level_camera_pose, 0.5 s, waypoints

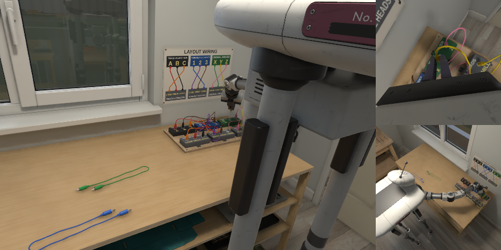R 286 488 1360, 18 80 57, 95 1 -32, 11. Base. Camera 616, 3 41 91, 100 -7 0
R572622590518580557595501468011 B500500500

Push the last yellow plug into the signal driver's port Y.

R573632595519570569596501474000
